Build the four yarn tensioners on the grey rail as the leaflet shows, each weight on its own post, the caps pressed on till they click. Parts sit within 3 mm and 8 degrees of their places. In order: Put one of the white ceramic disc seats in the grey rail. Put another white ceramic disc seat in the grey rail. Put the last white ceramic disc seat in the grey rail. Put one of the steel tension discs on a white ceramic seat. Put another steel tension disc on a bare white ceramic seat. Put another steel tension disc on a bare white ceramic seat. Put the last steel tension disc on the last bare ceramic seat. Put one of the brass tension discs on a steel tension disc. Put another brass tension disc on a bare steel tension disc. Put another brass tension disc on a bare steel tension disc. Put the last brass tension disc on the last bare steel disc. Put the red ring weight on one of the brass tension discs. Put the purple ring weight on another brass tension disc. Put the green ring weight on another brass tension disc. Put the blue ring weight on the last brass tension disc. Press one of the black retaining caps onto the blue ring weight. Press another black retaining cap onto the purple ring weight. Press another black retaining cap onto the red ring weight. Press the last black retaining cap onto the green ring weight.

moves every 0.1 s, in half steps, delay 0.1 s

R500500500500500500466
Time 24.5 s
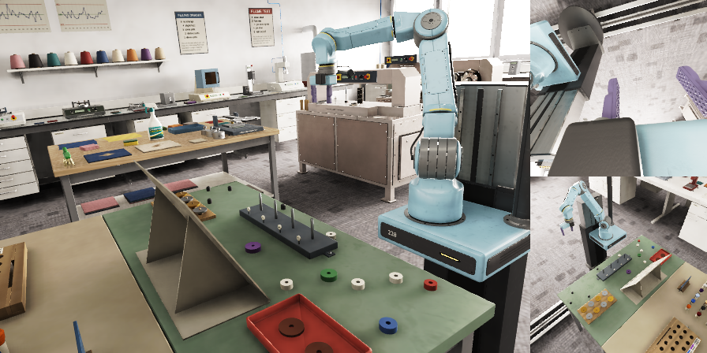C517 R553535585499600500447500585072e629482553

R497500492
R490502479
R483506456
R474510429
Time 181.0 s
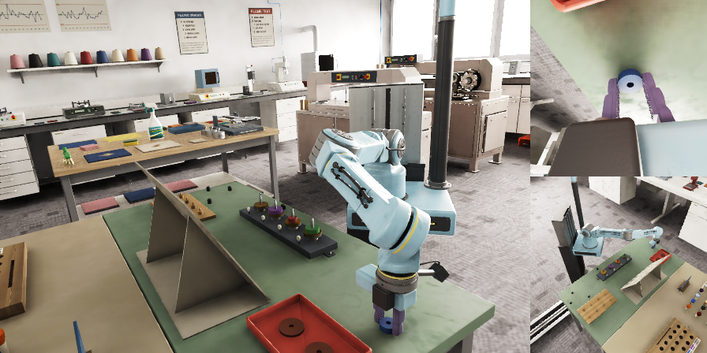C517 R549616387500600500447500585030e537551467

hold
R497486506
R492472517
R481464546
R469464575
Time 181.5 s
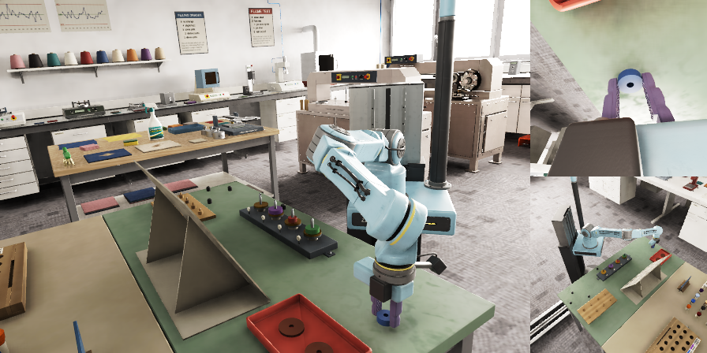C517 R548612390500600500447500585030e535549469

R461466594
R461470598
R460474600
R458476600
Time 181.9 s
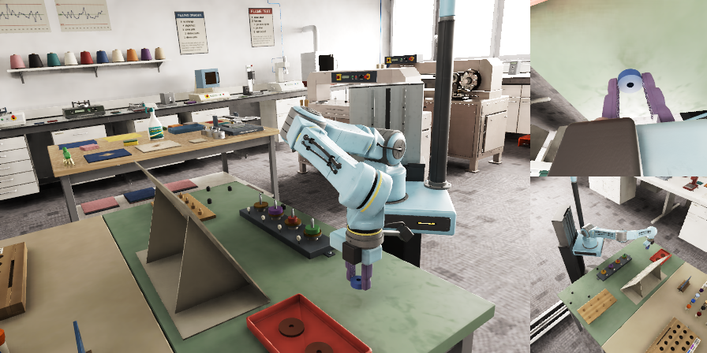C517 R539605410500600500447500585030e521538485

R458476602
R458476600e457470598
R458476602e462474600
R458478600
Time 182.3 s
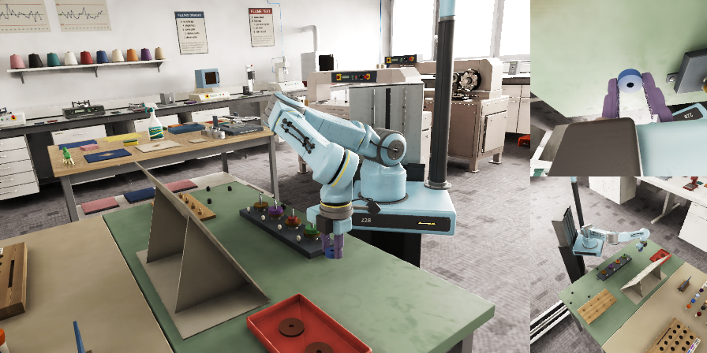C517 R530600432500600500447500585030e510530506

R460480602
R458480602
R458480600
R458482600
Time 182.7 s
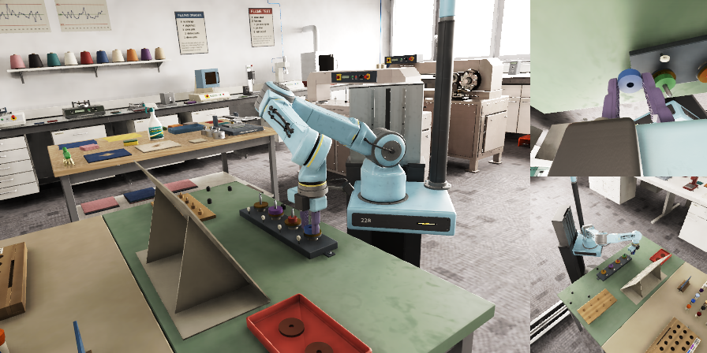C517 R520595454500600500447500585030e505524529

R458484602e498484606
R458484602
R458486600
R460488600
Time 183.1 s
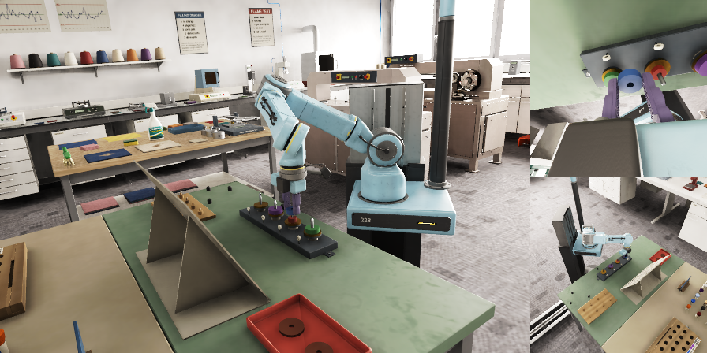C517 R511592477500600500447500585030e504519553

R458488602
R458490600e527496598
R458494602
R458498602500500498500
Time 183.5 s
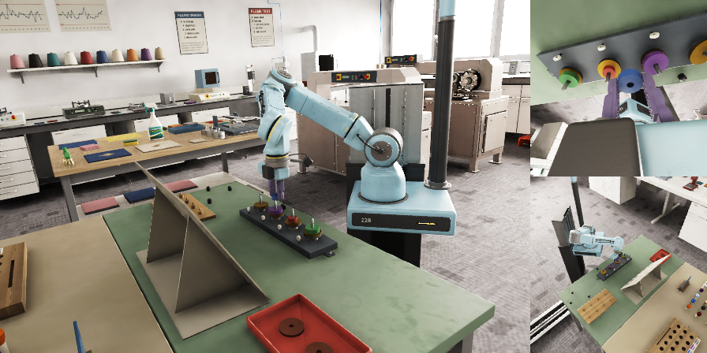C517 R502589499500600500447500585030e510517575

R460500602
R461504598
R464510584
R472512567
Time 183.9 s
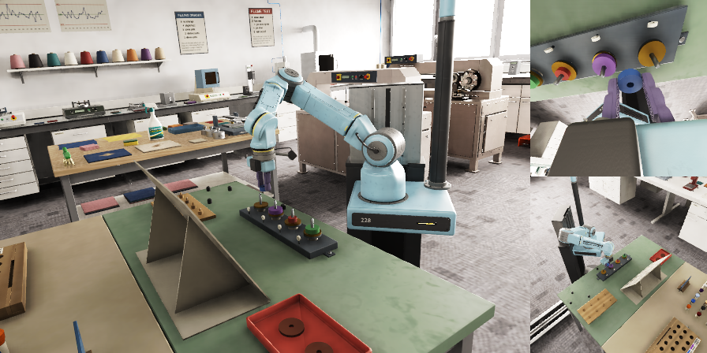C517 R493590521500600500447500585030e518517594

R483512540e511512527
R492510519
R495510506
R500508502
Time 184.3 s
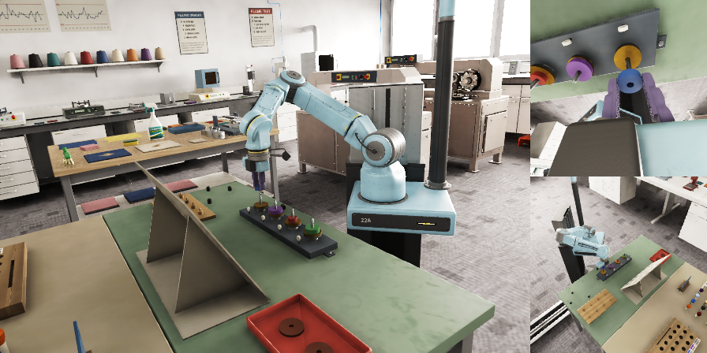C517 R489592529500600500447500585030e521519601

R500504500
hold
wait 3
R500504500
R500510500
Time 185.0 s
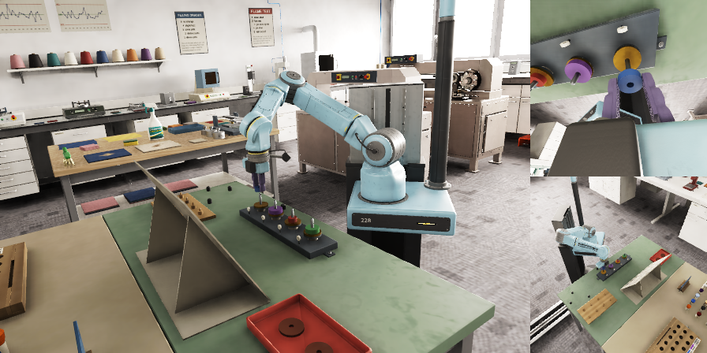C517 R489593529500600500447500585030e521519601

R500516500
R500520500
R500526500
R500532500
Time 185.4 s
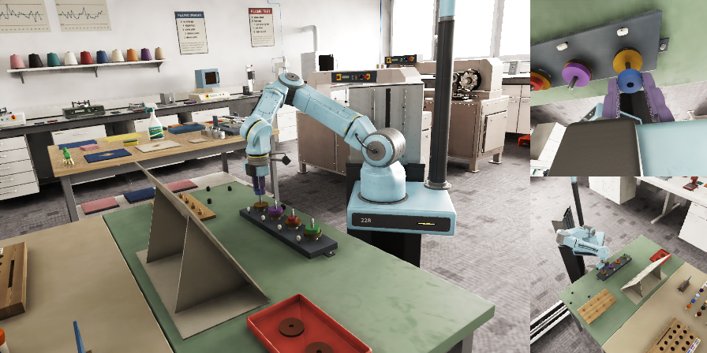C517 R489597529500600500447500585030e520521601

R500532500
R500530500
R500522500
R500512500
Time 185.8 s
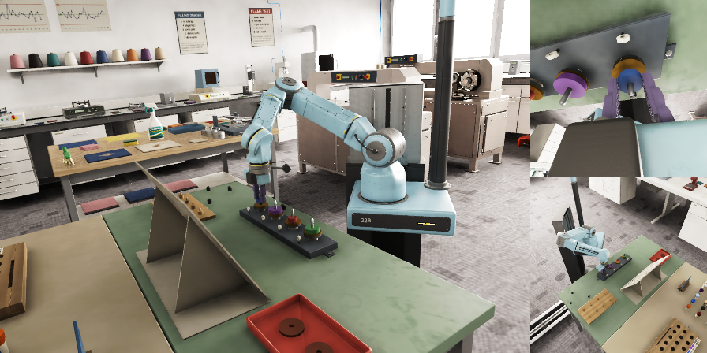C517 R489604529500600500447500585030e517525601

hold
hold
hold
R500500500500500500510
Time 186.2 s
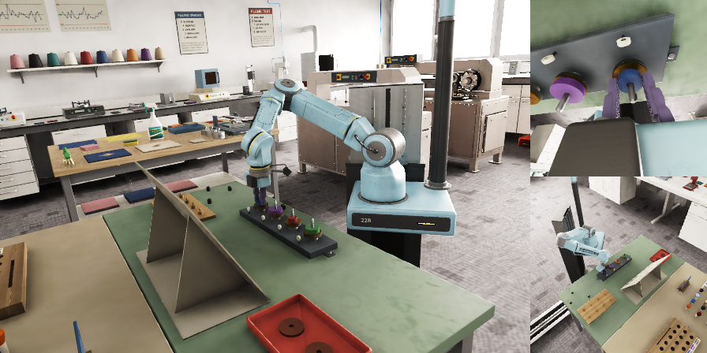C517 R489605529500600500447500585030e517526601

hold
hold
hold
hold
R502498496
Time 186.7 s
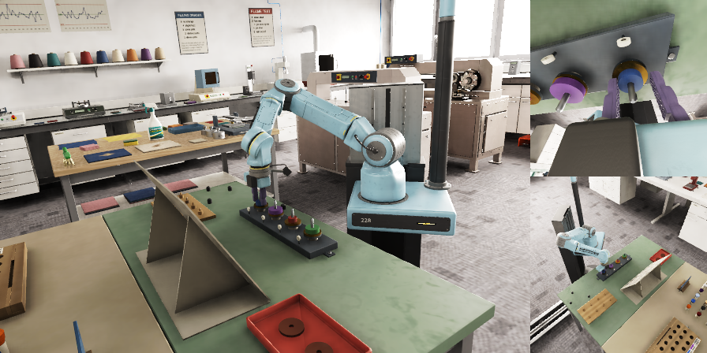C517 R489605529500600500447500585040e516526601

R503486494
R502468498
R495454511500500500487e521478510
R484446532
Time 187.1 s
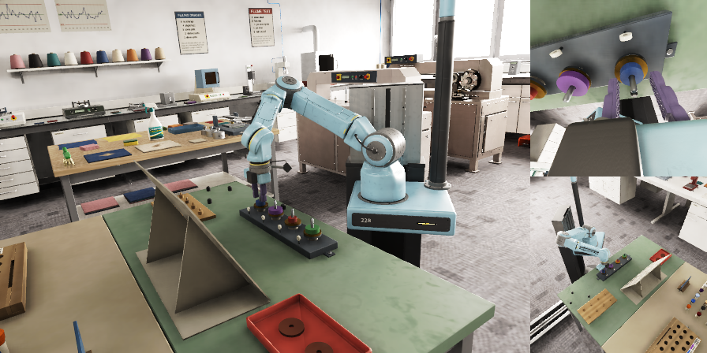C517 R489600529500600500447500585040e518523600

R473456557
R465480578
R459504590
R457514594
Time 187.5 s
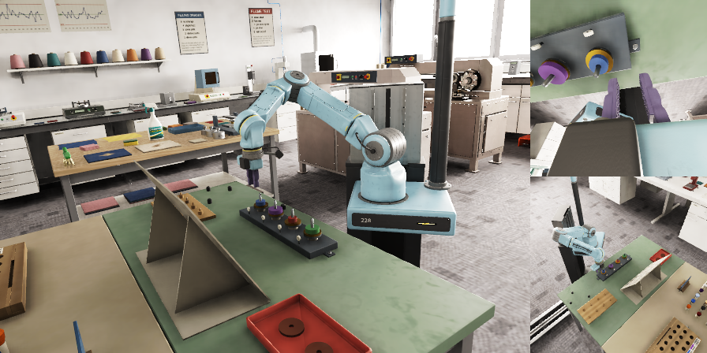C517 R483593543500600500447500585027e525519607

R457516594e523520541
R457520594e518524538
R457524596
R457524594
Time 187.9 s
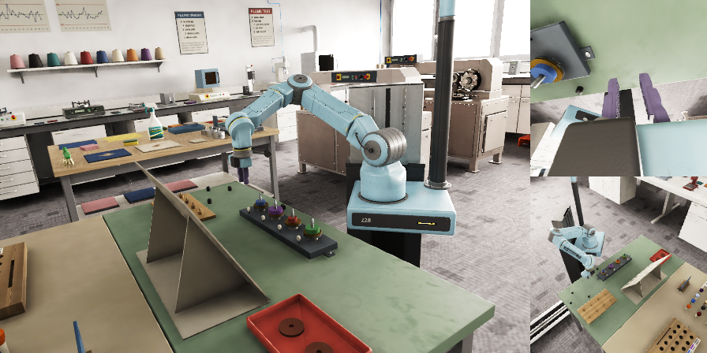C517 R473597564500600500447500585027e531523616

R459524590
R457526592
R457526592
R459526590
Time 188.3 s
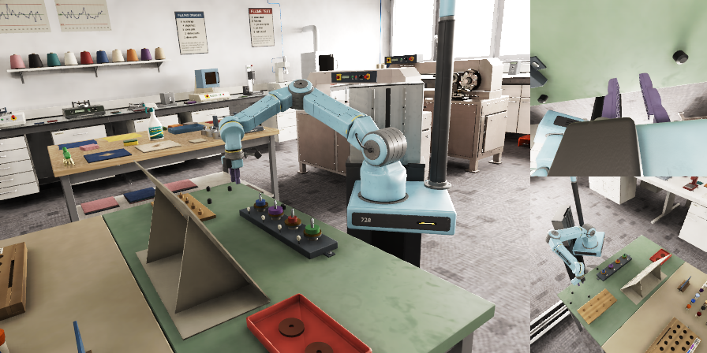C517 R463603584500600500447500585027e533529621

R464524582
R470520565
R479516544
R487512523
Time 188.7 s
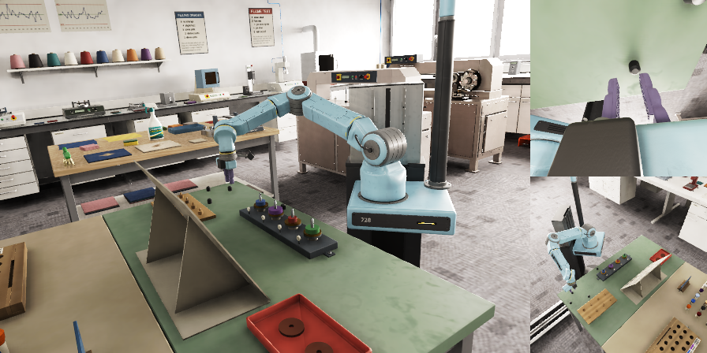C517 R456608600500600500447500585027e532534623

R495508509
hold
hold
R500500500
hold
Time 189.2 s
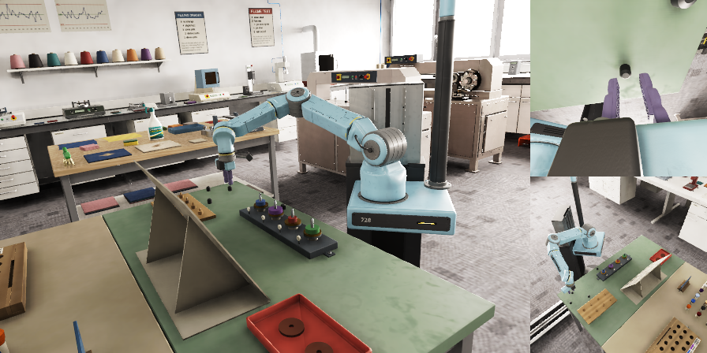C517 R455609603500600500447500585027e531536624

hold
R500512498
R502522496e497520506
R502526498
R500524500
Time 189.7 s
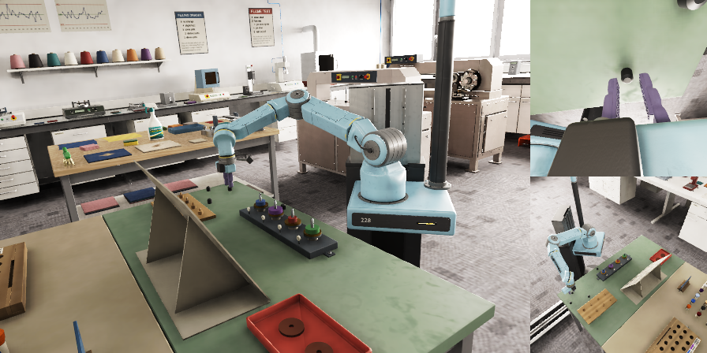C517 R455612602500600500447500585027e531538624

R498516502
R497508506
hold
hold
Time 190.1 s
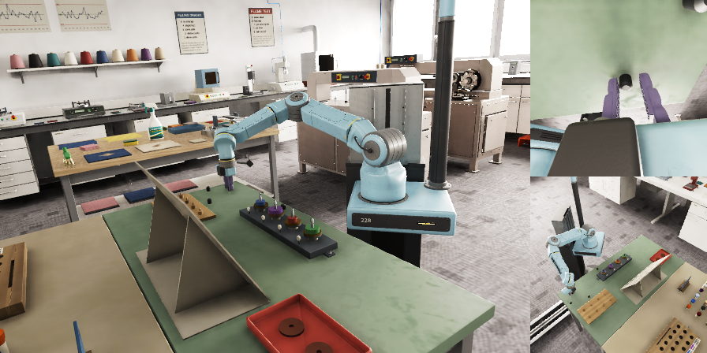C517 R455615603500600500447500585027e530541625

R498500500500500500473
hold
R500500500
hold
hold
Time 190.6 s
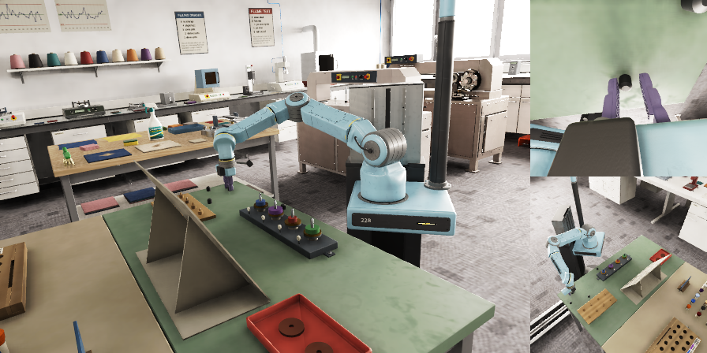C517 R455615603500600500447500585027e530541625

hold
hold
hold
hold
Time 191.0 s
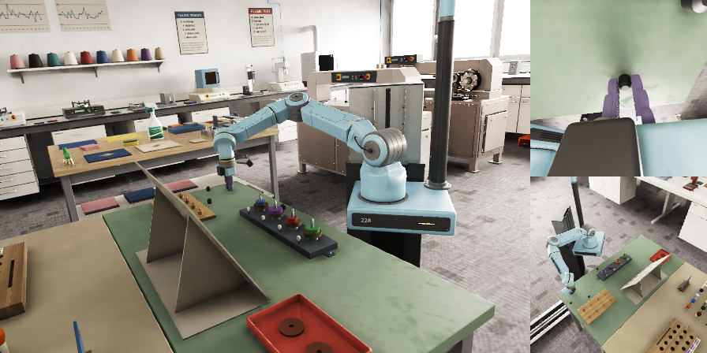C517 R455615603500600500447500585016e530541625

hold
hold
hold
R503486494
R508472485
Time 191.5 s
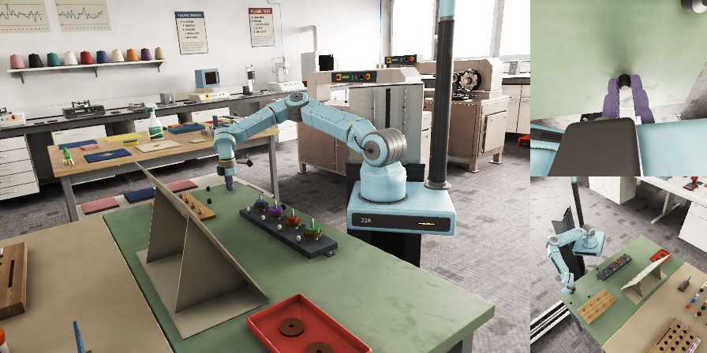C517 R455615603500600500447500585016e530541625

R521462456
R533462427
R541460410
R543464408
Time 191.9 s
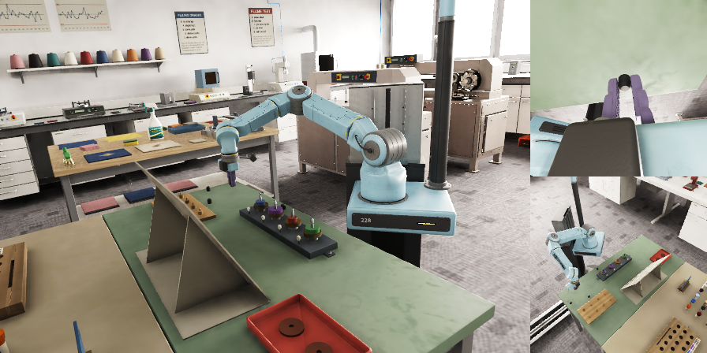C517 R460607591500600500447499585016e532534623

R543464406
R543466402e494472479
R543466404
R541468404
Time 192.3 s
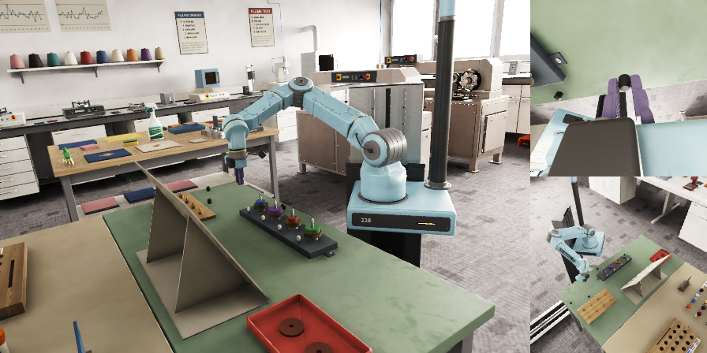C517 R470599570500600500447500585016e532526619

R543468402
R543472402
R543476402
R543482406e472488461
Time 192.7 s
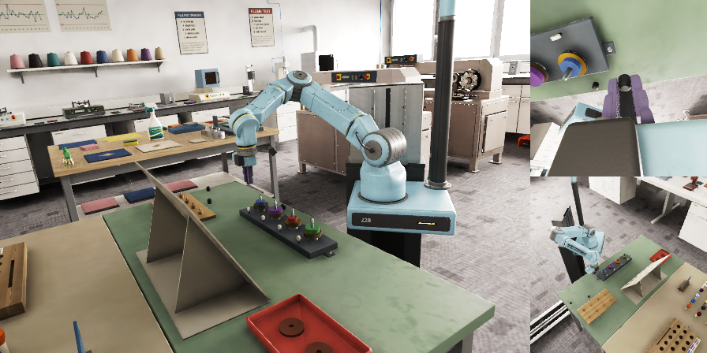C517 R480592549500600500447500585016e529520612

R538490418e472496465
R530500435
R517506458
R508510481
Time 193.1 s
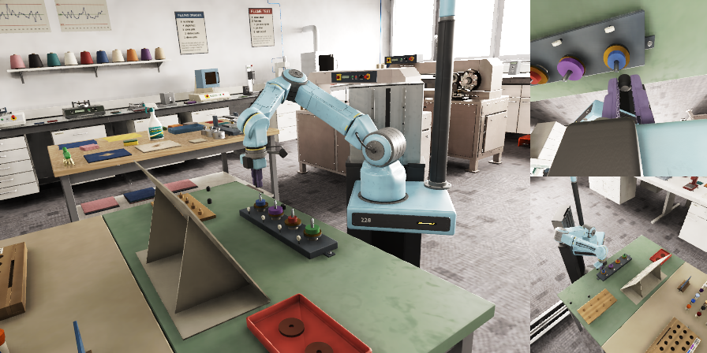C517 R488591532500600500447500585016e523518603

R503510494
R500508498
R500504500
hold
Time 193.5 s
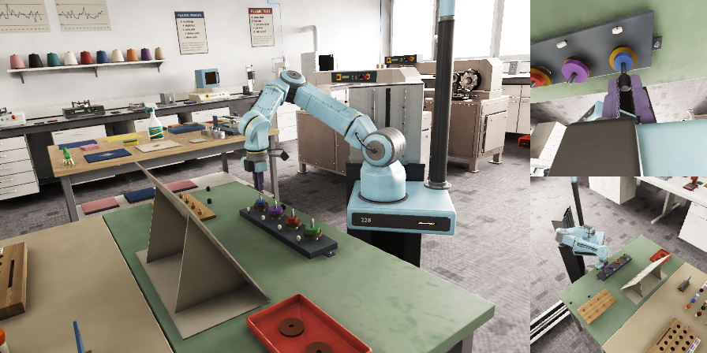C517 R488593531500600500447500585016e522519602

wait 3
R500502500
R498504500
R500514500
R500522500
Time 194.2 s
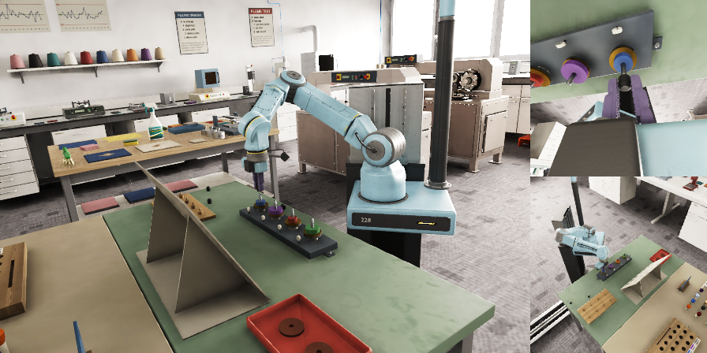C517 R488593531500600500447500585016e521519602

R500522500
R500518500
R500514500
R500512500
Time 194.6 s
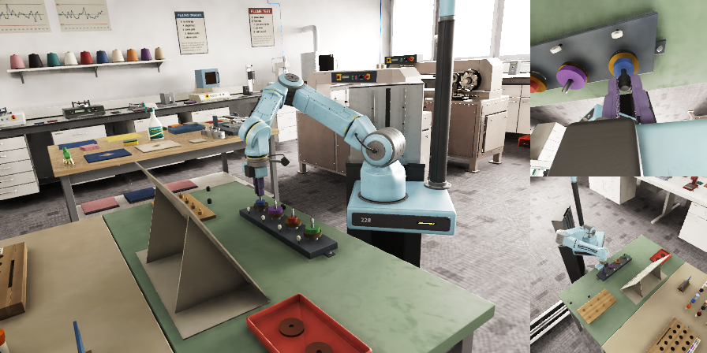C517 R488598531500600500447500585016e520521602

R500510500
R500512500
R500510500
R500508500
R500502500
R500496500
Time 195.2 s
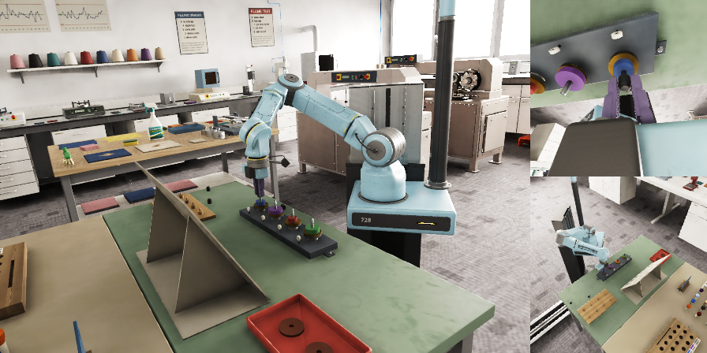C517 R488598531500600500447500585016e520521602

hold
hold
R500496500500500500510
R500498500500500500509
R500498498
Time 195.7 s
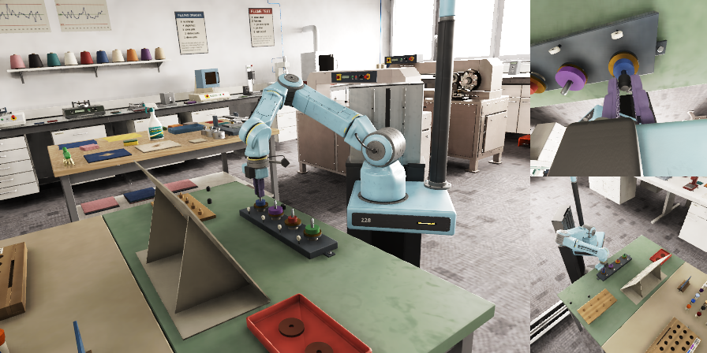C517 R488598531500600500447500585018e520521602

R502494496
R500480498
R493468509
R474472537e522490519
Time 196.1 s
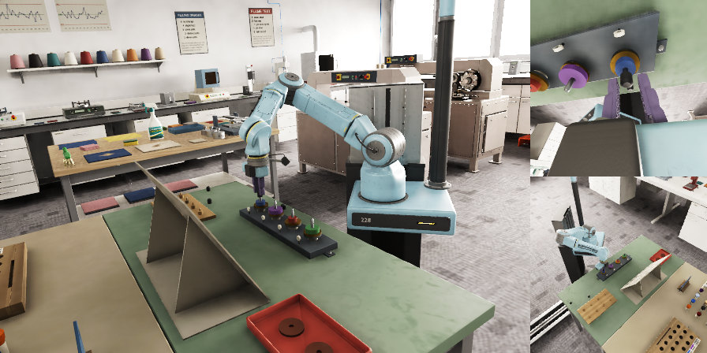C517 R488596530500600500447500585025e520520601

R454482565500502500503e525502531
R443496578e520508533
R440506582e515512530
R442512580e509518527
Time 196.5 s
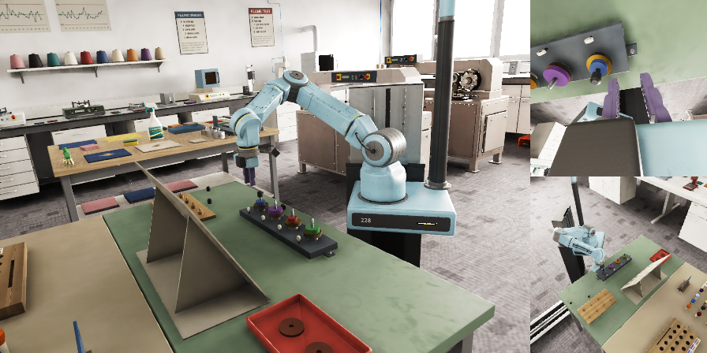C517 R479592542500600500448500585028e525519607

R442516580
R441518580
R442520580
R442522580
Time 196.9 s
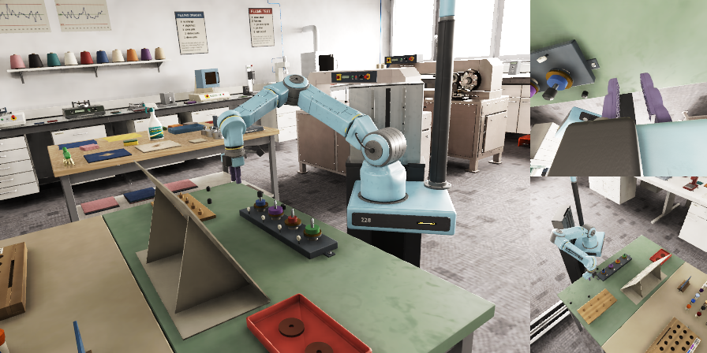C517 R466595560500600500448500585028e526524612

R442522580
R442522580
R442524580
R441524578
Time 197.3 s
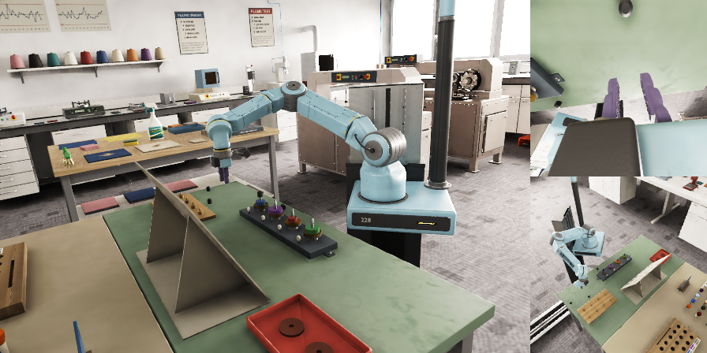C517 R453600578500600500448501585028e524530614

R441524578
R443524578
R445522576
R453520561
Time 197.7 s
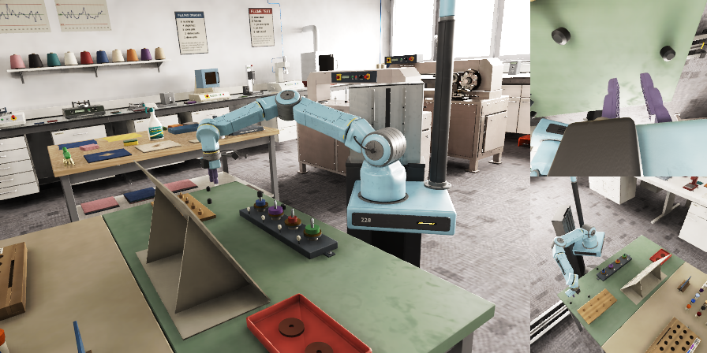C517 R440605595500600500448501585028e519538613

R464518546
R477514528
R488510513
R496504504
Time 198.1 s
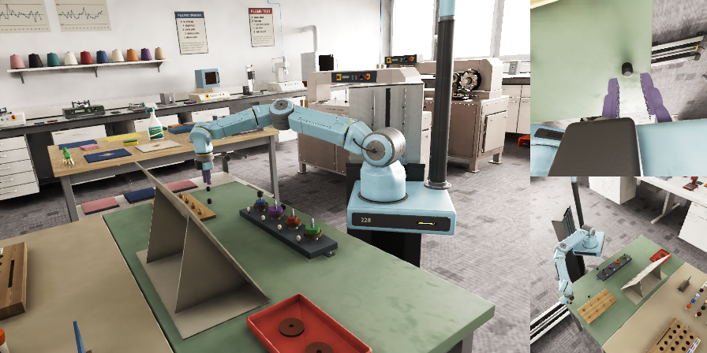C517 R432609606500600500448500585028e513546609

hold
hold
hold
hold
R502510498
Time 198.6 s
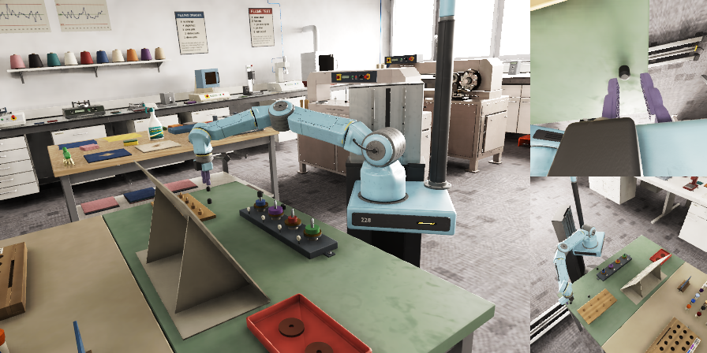C517 R432609607500600500448500585028e513546609

R506520497
R504526496
R502526498
R498518502
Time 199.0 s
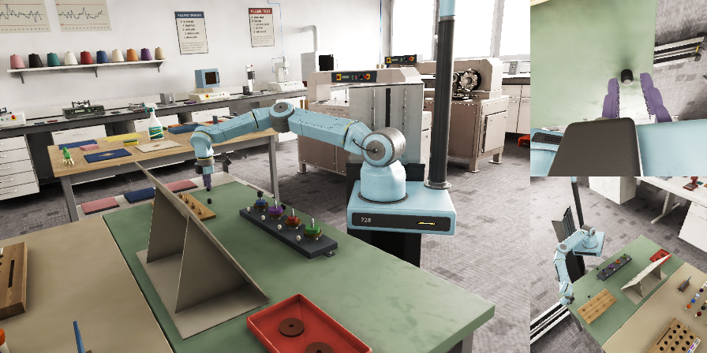C517 R433614606500600500448500585028e513548610

R497506506
R498502504
hold
hold
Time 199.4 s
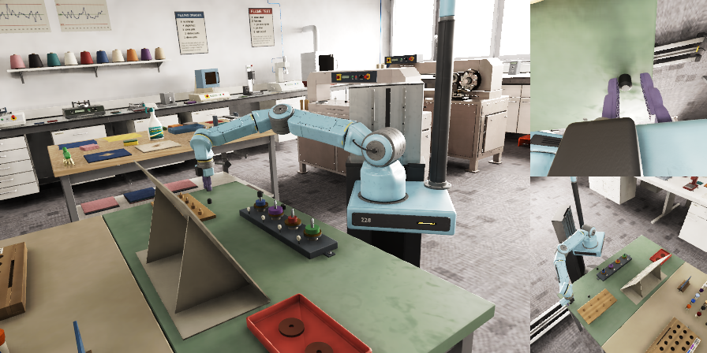C517 R432615607500600500448500585028e513550610

R500500500500498500472
hold
hold
hold
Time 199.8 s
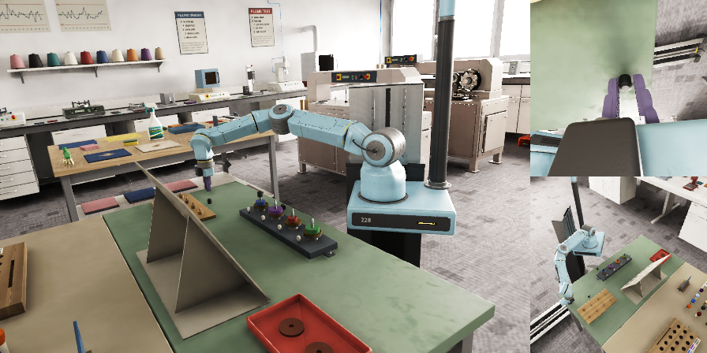C517 R432615607500600500447500585016e513550610

hold
hold
hold
hold
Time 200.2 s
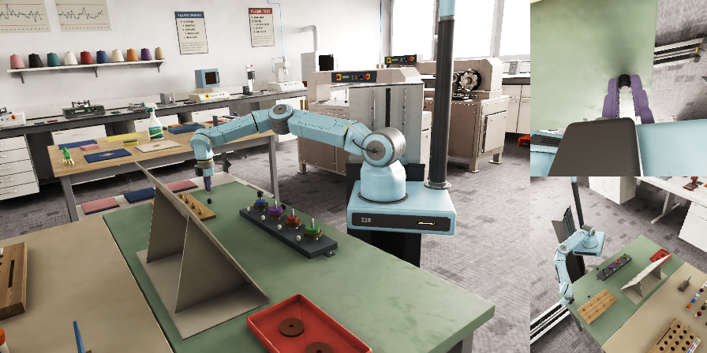C517 R432615607500600500447500585016e513550610

R503486494
R510472485
R529466459e524466517
R548468433
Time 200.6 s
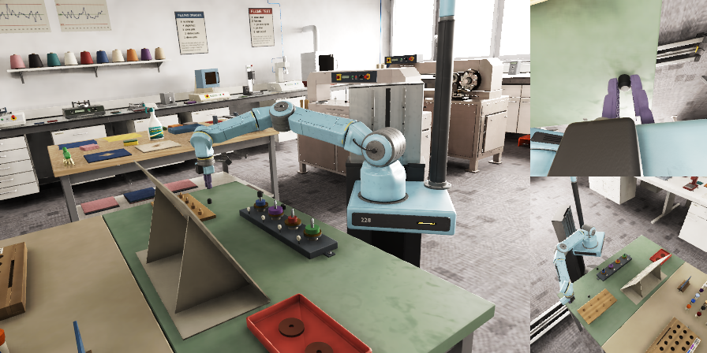C517 R434611605500600500447500585016e514547610

R558468418
R560468412
R562470413
R562470413
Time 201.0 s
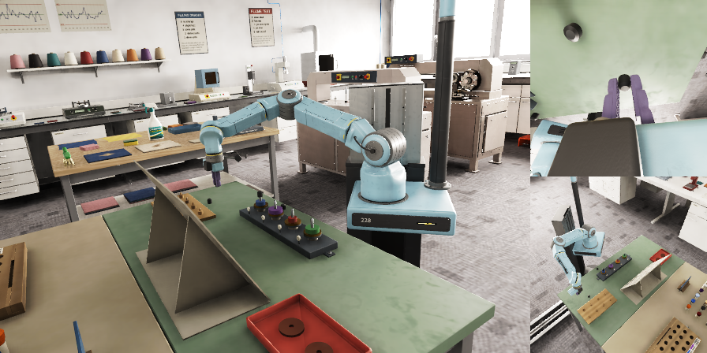C517 R447605587499600500447499585016e521537614

R560470412
R561470410e513468493
R562472413
R562474413
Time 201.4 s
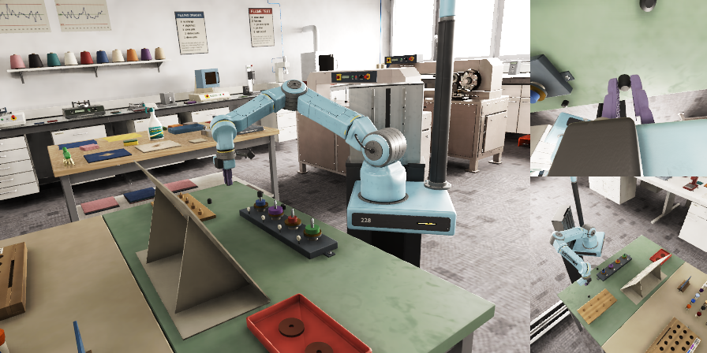C517 R460598567500600500447500585016e525528613

R563474411
R561476410
R561478410
R563480409e488482468
